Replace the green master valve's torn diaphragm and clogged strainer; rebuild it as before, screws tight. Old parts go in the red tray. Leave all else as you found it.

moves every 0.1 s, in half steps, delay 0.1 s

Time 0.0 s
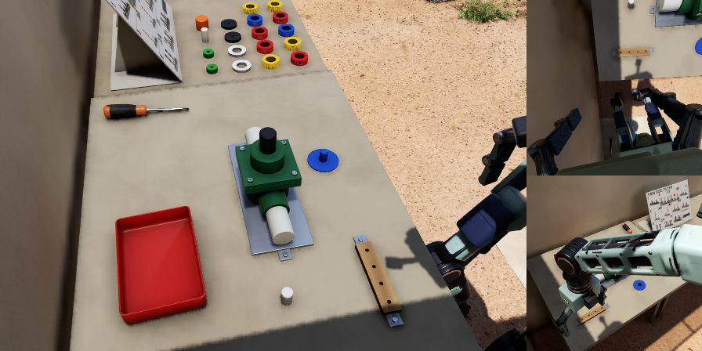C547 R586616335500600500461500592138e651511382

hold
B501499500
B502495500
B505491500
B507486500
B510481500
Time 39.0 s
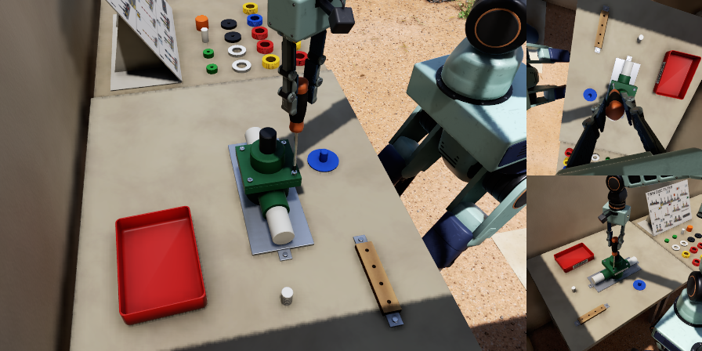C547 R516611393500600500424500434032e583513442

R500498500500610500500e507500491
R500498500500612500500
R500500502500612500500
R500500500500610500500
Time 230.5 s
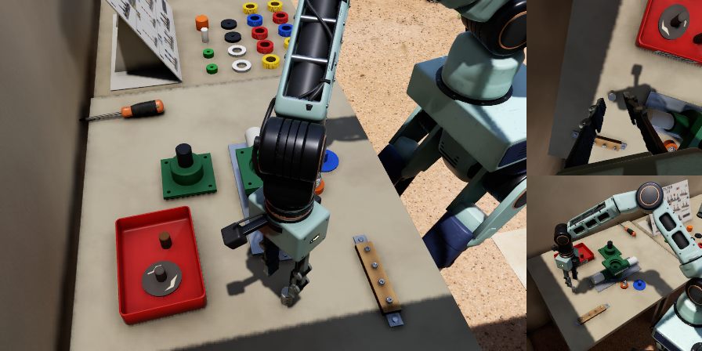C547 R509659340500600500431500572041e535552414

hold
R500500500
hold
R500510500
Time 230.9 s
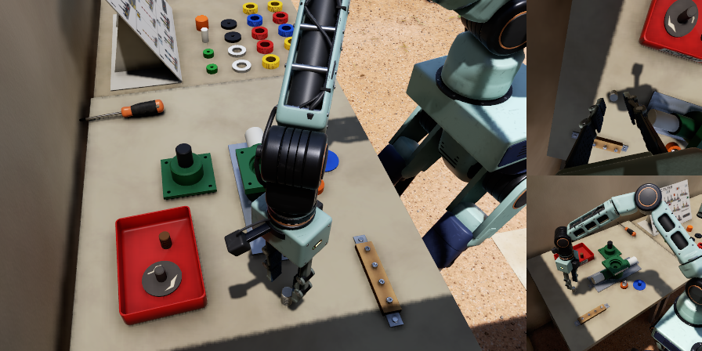C547 R510661339501600500430500571041e535553414

R504528500502500502500
R506538499
R504536500e491520491
R500526502
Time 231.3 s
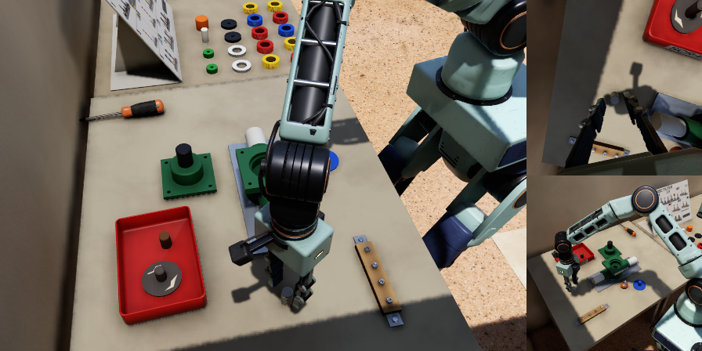C547 R511667339500600502430499571041e534555412

R500512500
hold
hold
R500500500500500500474
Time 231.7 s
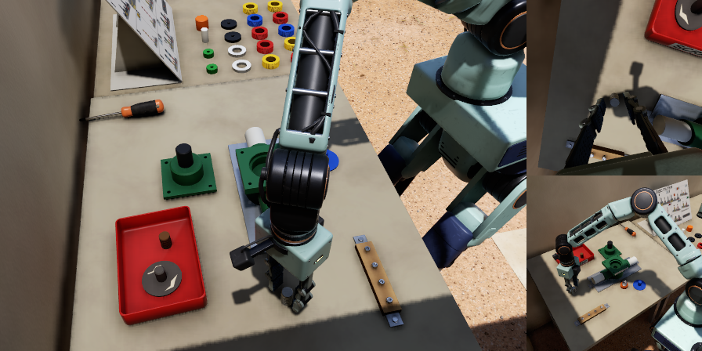C547 R511669339500600501430499571041e533557412

hold
hold
hold
hold
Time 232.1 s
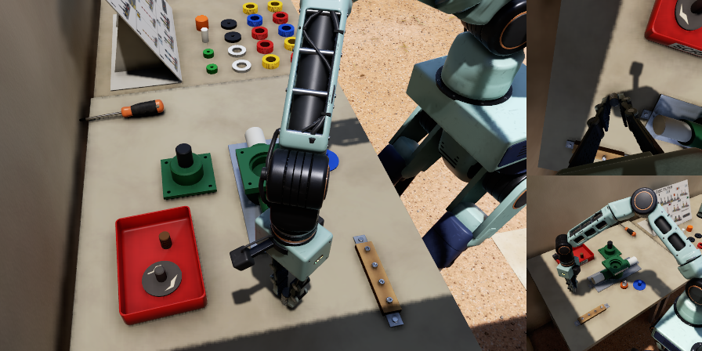C547 R511669339500600501430499571019e533557412

hold
R498500500500500500495
hold
R500500500
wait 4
R500488500
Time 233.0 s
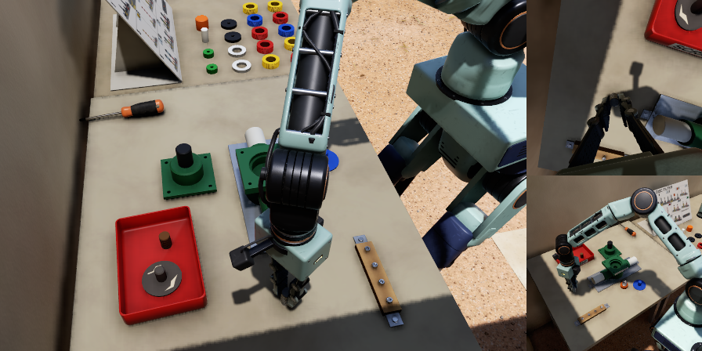C547 R511669339500600501430499571019e533557411

R500474502
R499460510
R497452523500502500500
R492446551500506500500
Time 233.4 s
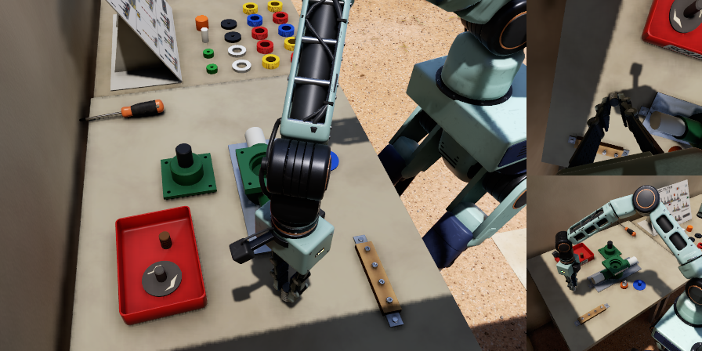C547 R511666340500600501430499571019e534554413

R490444580500510500500e519448572
R488448596500512498500e520450584
R486456602500514498500e526452583
R487466604500514498500e532458579
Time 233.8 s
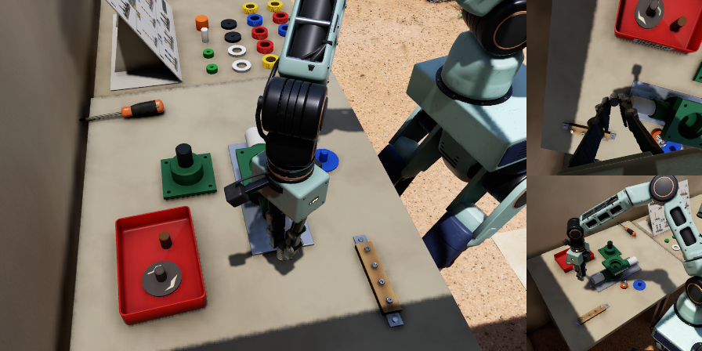C547 R509653356499600500435499576019e539543427

R487474606500512498500e535462574
R485480609500514498500e537468570
R485486611500514500500e538472566
R487492606500512500500e536478560
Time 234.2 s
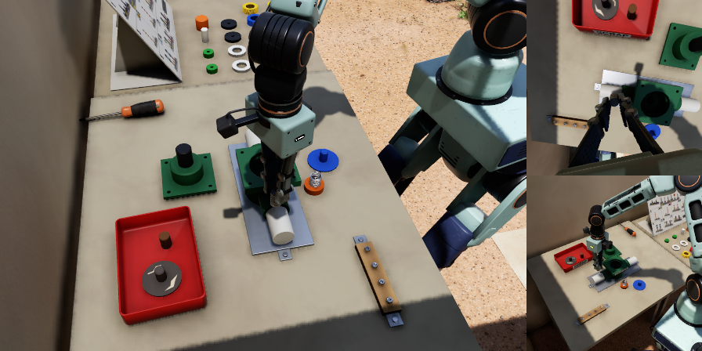C547 R506647379500600499443501582019e547534444

R488498598500512500500e533484552
R489504576502510500500
R494508547502506500500
R498508520
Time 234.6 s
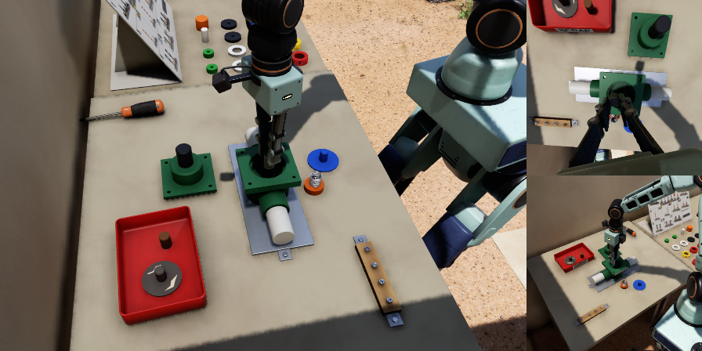C547 R504646400500600499451501587019e554530456

hold
hold
hold
hold
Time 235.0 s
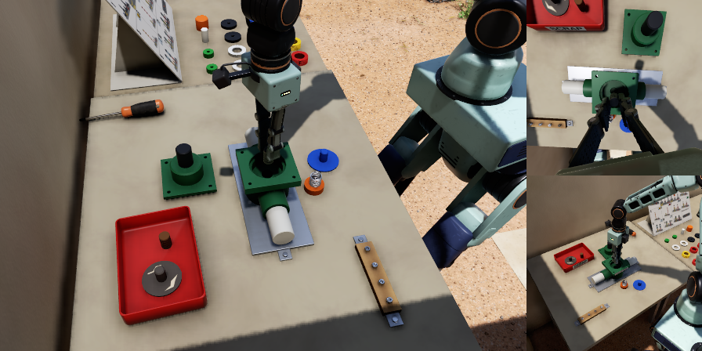C547 R504647402500600499451500587019e555530456

R498512498
R498528498
R500538498
R502540500
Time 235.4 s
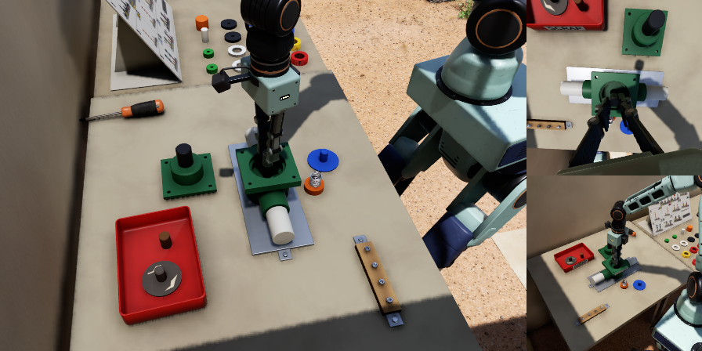C547 R504649402500600499451500587019e553531456

R500534500
R500526500
R500520500
R502516500
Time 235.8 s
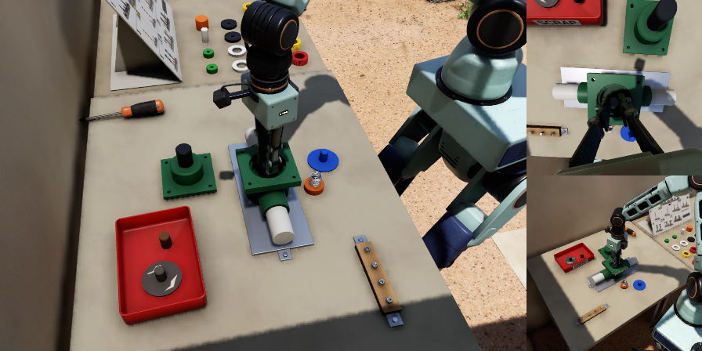C547 R504657402500600499451500587019e549534455

R500510500
hold
R500500500
hold
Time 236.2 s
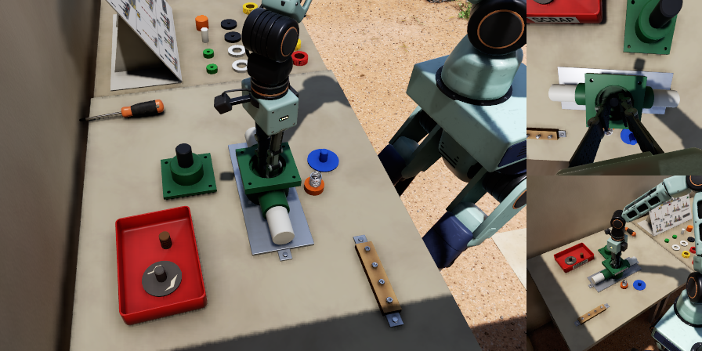C547 R504660402500600499451500587019e548535454

R500498500500500500510
R500500500500500500506
R500500500
hold
R500496500
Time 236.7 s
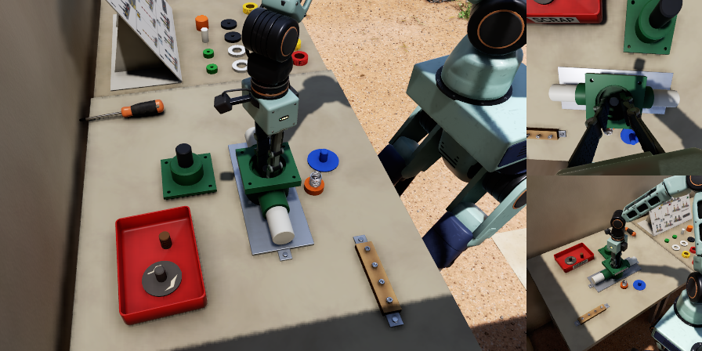C547 R504659402500600499451500587025e548535454

R500476500e509494511
R500456502
R505454505500502500500
R513464508500506500511
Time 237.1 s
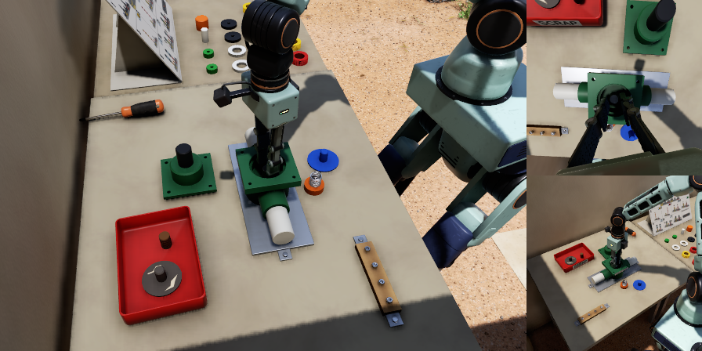C547 R504655402500600499451500587025e551533456

R535482524500512498500
R555496540500516498500
R571506550500520500500
R575512553500524500500e561464507
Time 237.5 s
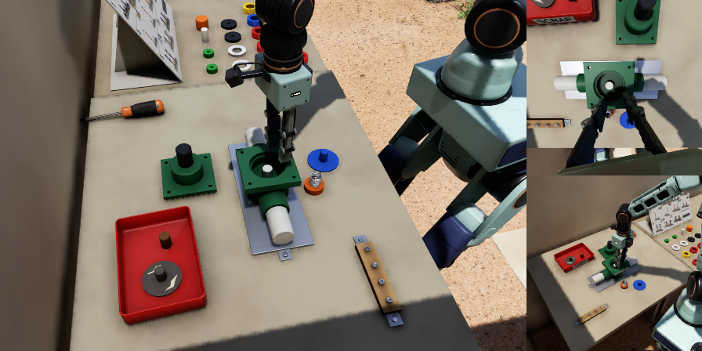C547 R511650407500600499458501591036e560527457

R575522553500524498500e553472506
R571530552500522498500e544480501
R564536545502518498500e530486496
R551538536502516498500e512494497
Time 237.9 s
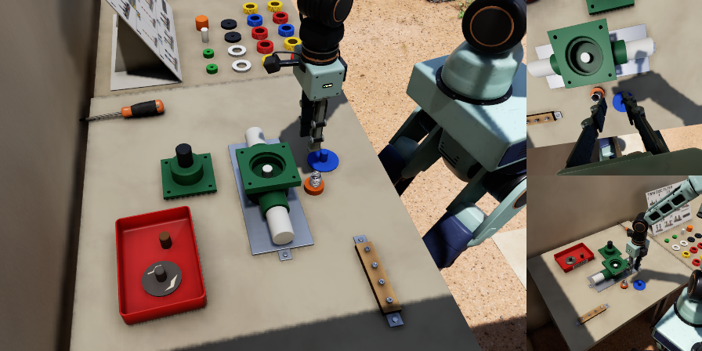C547 R527655418499600499475501597036e572520458

R531538524500510500500e492502497
R516534512500504500500e480508498
R506520503
hold
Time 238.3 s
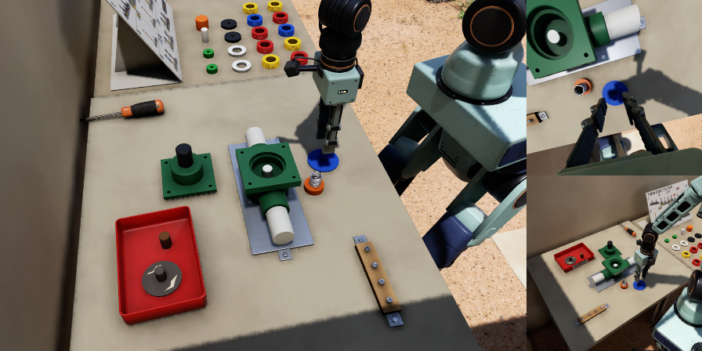C547 R535663424500600499483501598036e572520457

hold
R500518500
R500536502502500500500
R500538502
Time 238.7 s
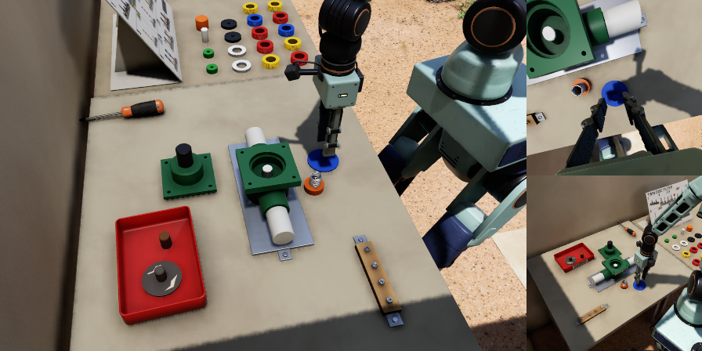C547 R535665424500600499483501599036e570521457

R500530500
R500516500
hold
hold
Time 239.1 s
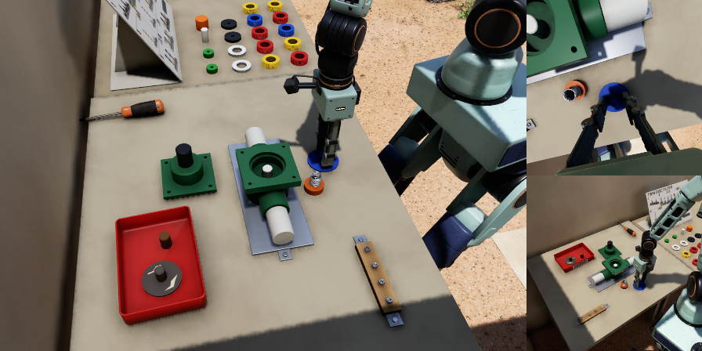C547 R535671424500600500483500599036e563524455

R500500500500500500476
R500500500
hold
hold
hold
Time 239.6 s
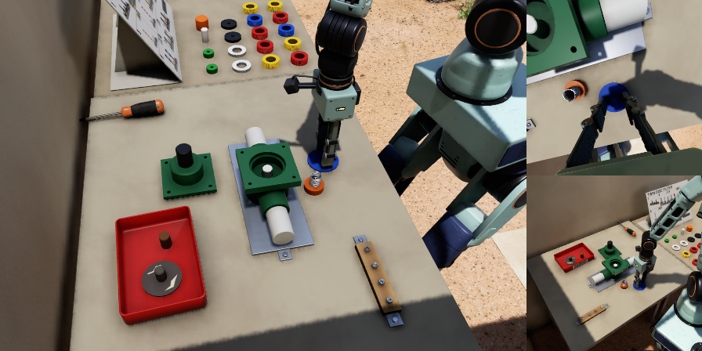C547 R535671424500600500483500599036e563524455

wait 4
R500500500500500500494
hold
hold
hold
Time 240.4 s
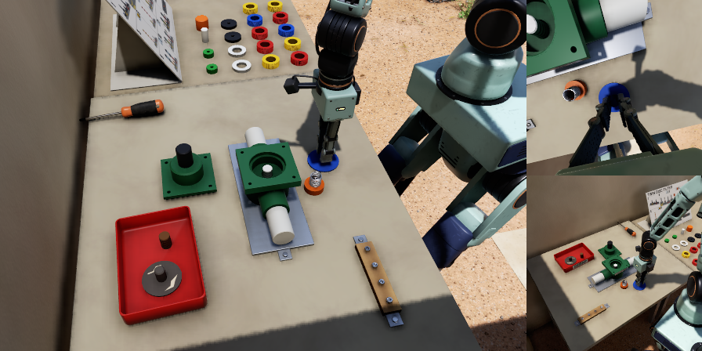C547 R535671424500600500483500599016e563524455

hold
R500488500
R498474500
R498464498
R493456495
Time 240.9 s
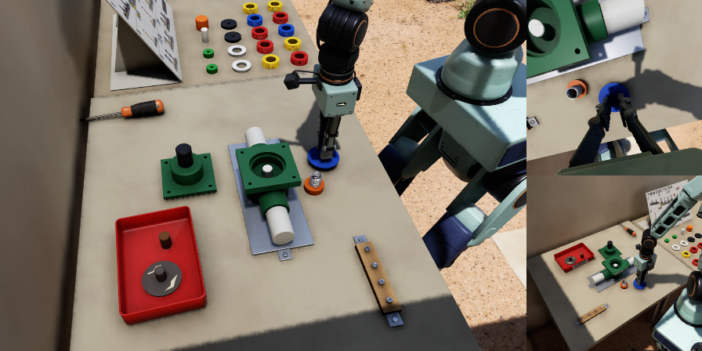C547 R535668424500600500483500599016e566523455

R482440486e544482511
R469426480500498500500
R465428476
R465442474500496498500
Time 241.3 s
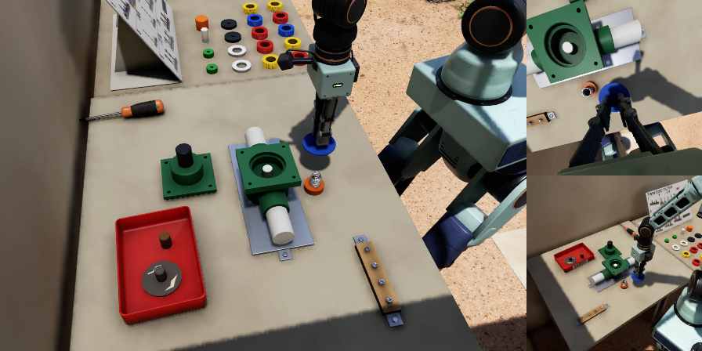C547 R531654421500600500482499598016e575518456

R460466473500496500500
R456490469498496500500
R443500459498496500500
R429500448500494500500e425536499
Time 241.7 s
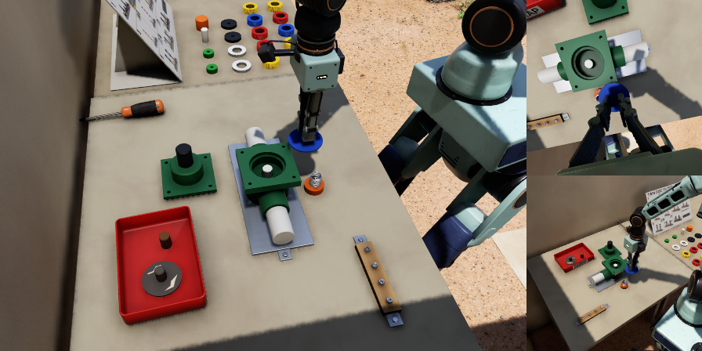C547 R522648415500600500479500598016e574519456

R425500445500494502500e425540493
R429502450500494502500
R450508466
R471510479500498502500
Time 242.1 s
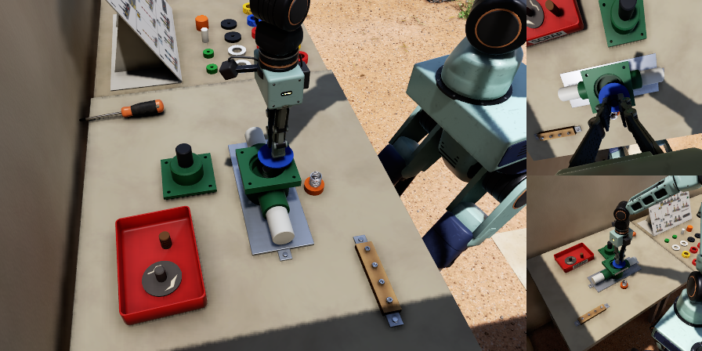C547 R506648404501600500475500597016e558527455

R487506492
hold
hold
R500500500
hold
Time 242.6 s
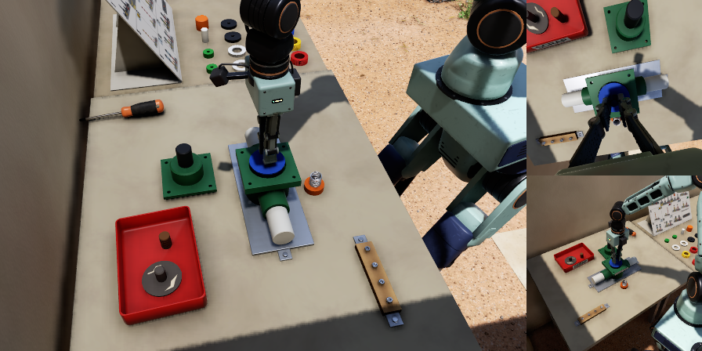C547 R503649402500600500475500597016e554530453

R500502498498498500500
R500506498
R502510500
R502514500
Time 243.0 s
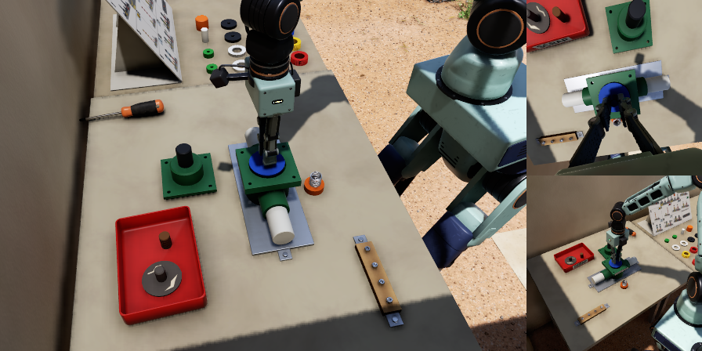C547 R503650402499600499474500596016e554530453

R500516500
R500516500
R500510500
hold
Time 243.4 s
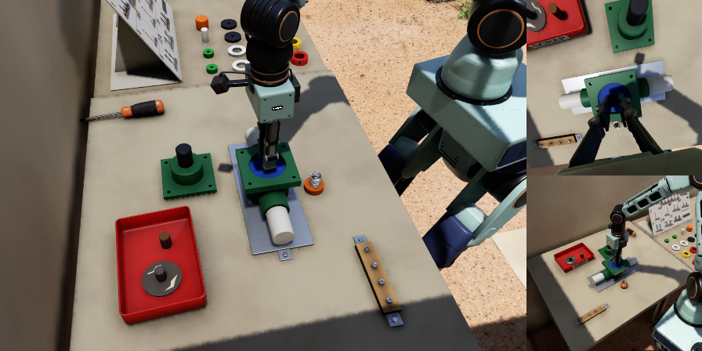C547 R503653402499600499474500596017e552531453

hold
R500504500500500500519
hold
hold
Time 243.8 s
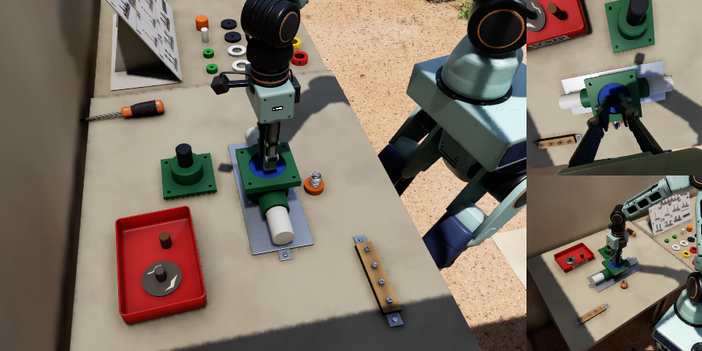C547 R503654402499600499474500596024e552531453

hold
hold
hold
R500488500
R500466500
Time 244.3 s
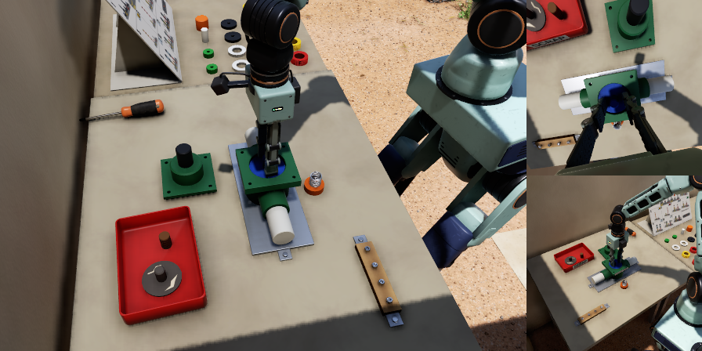C547 R503653402499600499474500596036e552531453

R504454502
R508456501e525484507
R525476503500496500520
R549500504500492500500
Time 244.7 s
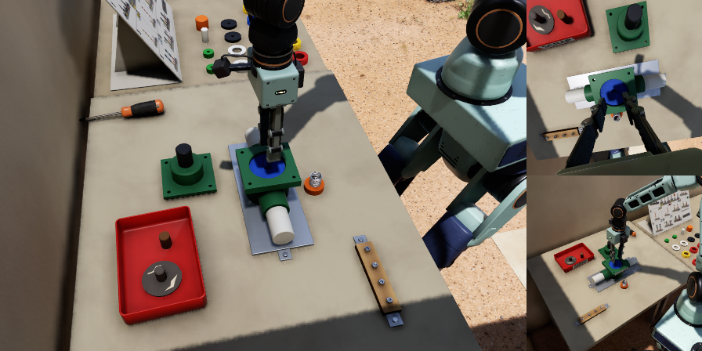C547 R505645402499600499473500596036e557528454

R571520507500490500500
R584530508500488500500
R582542508500488500500
R563552506500490498500e498500498
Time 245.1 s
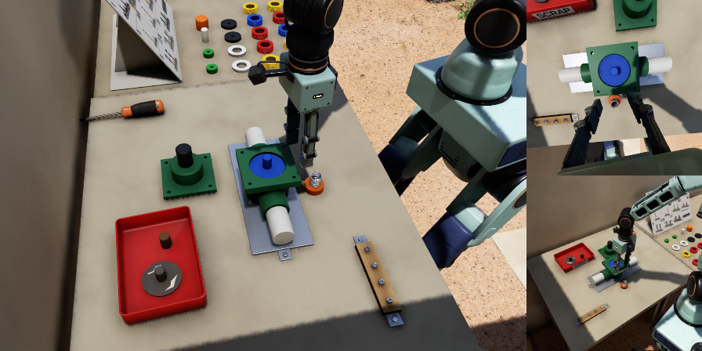C547 R518649403499600499467500594056e565523453

R541554503500494498500e478512499
R518548502
R508534499
hold
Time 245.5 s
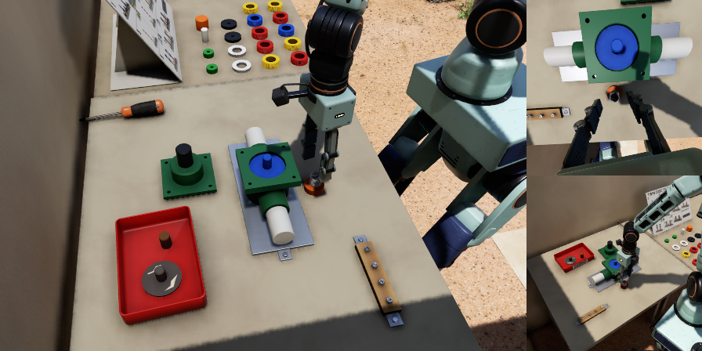C547 R528660404499600499462500593056e562524452

R500502500500498500500
hold
hold
R500516500
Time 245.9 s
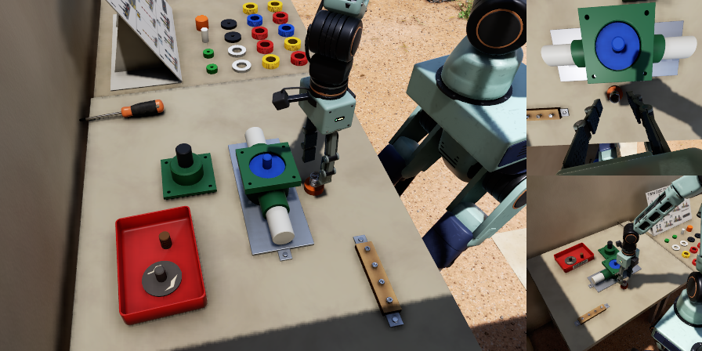C547 R528661404499600499461500592056e561525451

R502532502
R504542502
R504542502
R502536500502500500500
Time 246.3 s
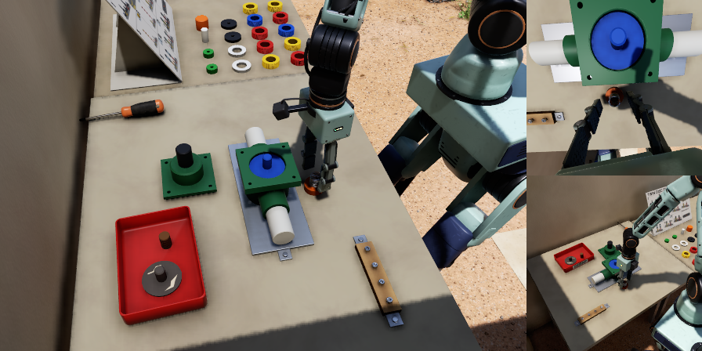C547 R529668404499600499461500592056e557527450

R502528500
R500514500
hold
hold
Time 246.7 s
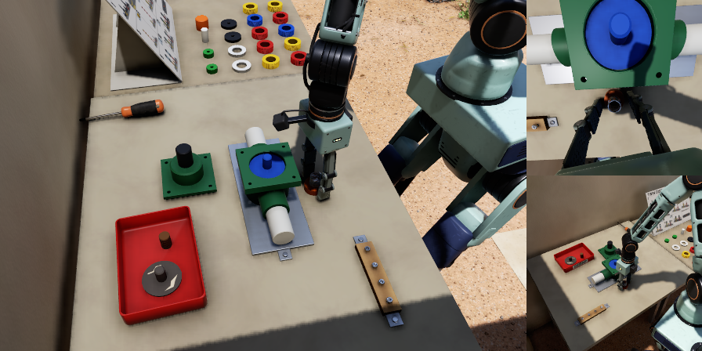C547 R529673404500600500462500592056e552530447

R500500500500500500460
R500500500500500500460
R500500500500500500460
R500500500500500500460
R500500500500500500490
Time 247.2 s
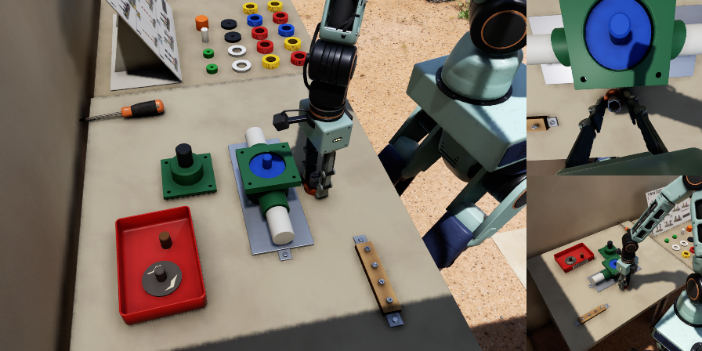C547 R529673404500600500462500592040e552530447

R500500500500500500490
R500500500500500500490
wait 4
R500488500
R500474500
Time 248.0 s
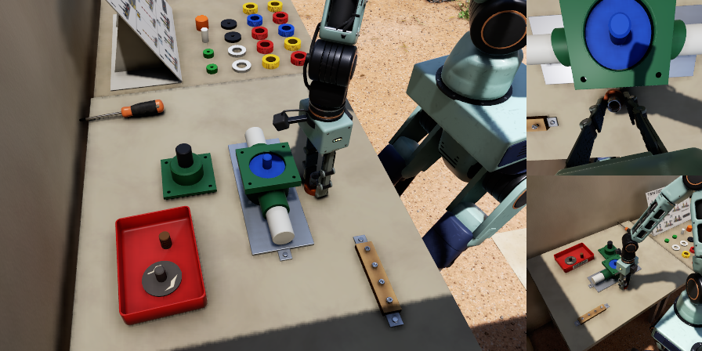C547 R529673404500600500462500592040e552530447

R498458500e529482523
R494442499e538478528
R484420498500502500500
R471404497
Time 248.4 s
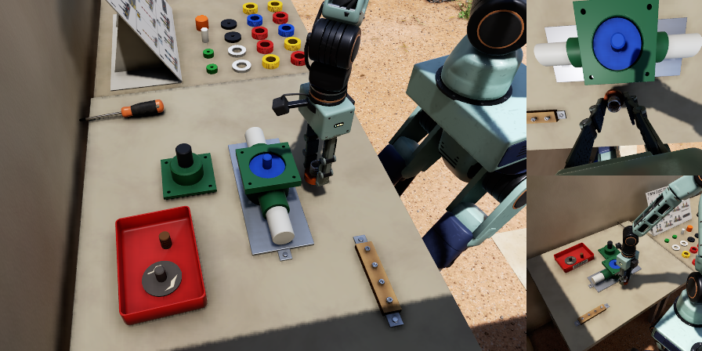C547 R528662404499600500462500592040e559526450

R447412494500504498500
R425432493500504498500
R414458492500504500500e467522514
R421482494500504500500e457528509
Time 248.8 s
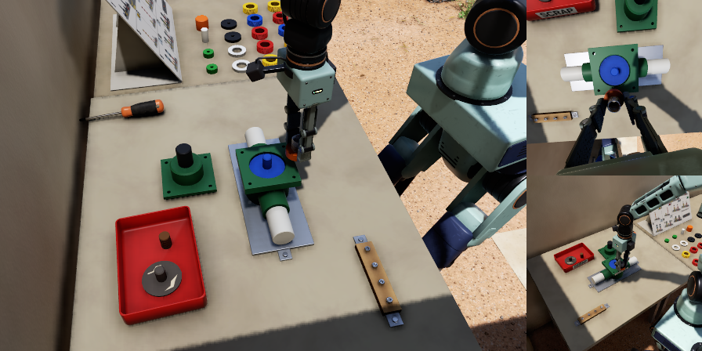C547 R515645403500600500464500593040e566522453

R439502495e460526501
R457510495500502502500e470520500
R475508497e484510500
hold
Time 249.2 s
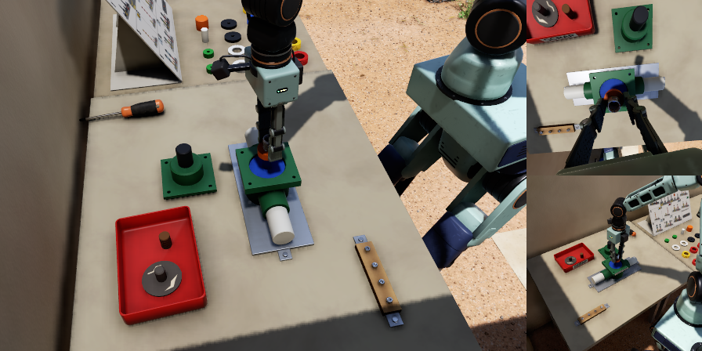C547 R504645402500600500466500594040e557528455

hold
hold
R502516502
R502530500
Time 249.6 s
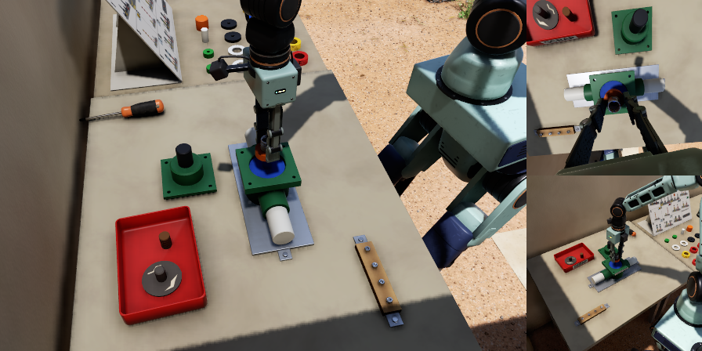C547 R503645402499600500466500594040e556529455

R502534500
R502528500
R500524500498500502500
R500520500
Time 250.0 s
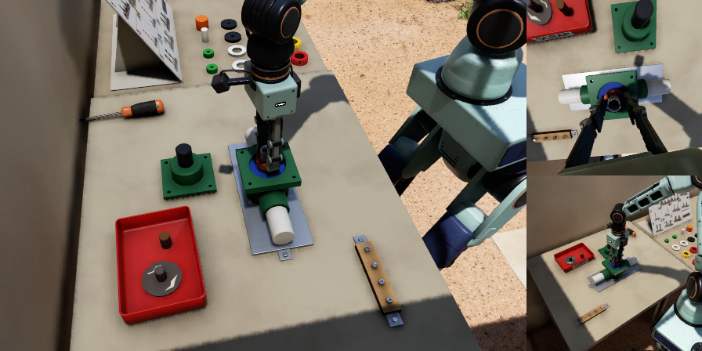C547 R504652402499600500466500594039e553531454

R500512500500500500500
hold
hold
R500504500500500500516
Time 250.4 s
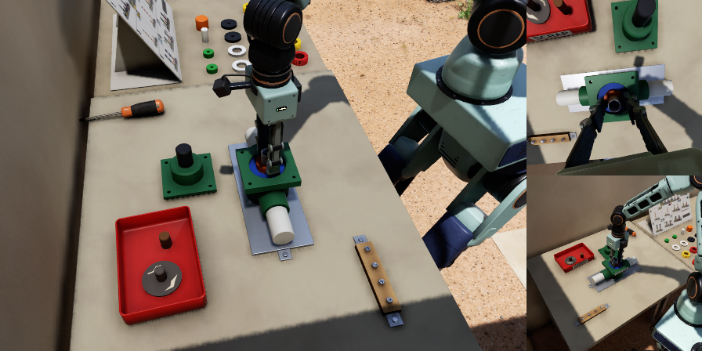C547 R504654402499600500466499594039e552531454

hold
hold
hold
hold
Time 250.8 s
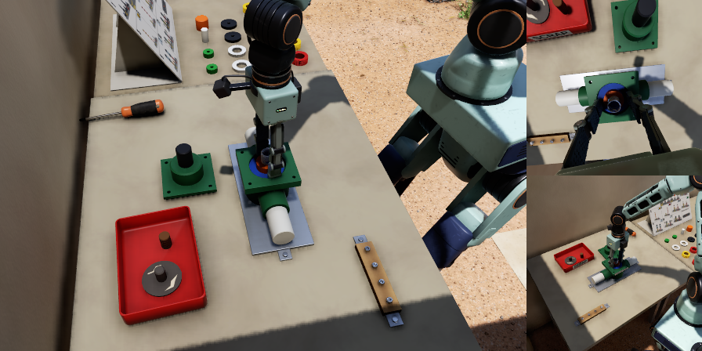C547 R504654402498600500466499594055e552531453

hold
R500492500
R500474500
R500458500
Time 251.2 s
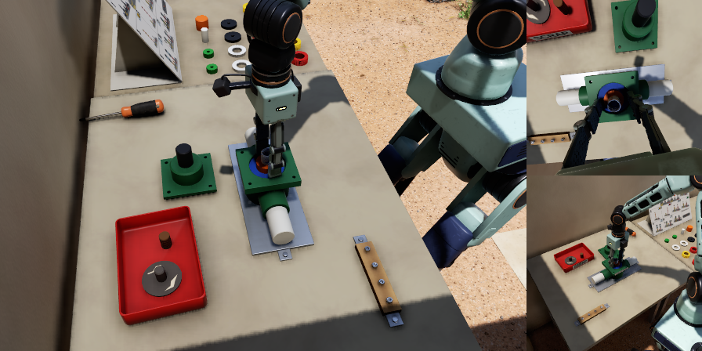C547 R504653402499600500466500594056e552531454

R500454500
R494458501
R488464503500502498500e509496509
R468474506500504498500e491510511
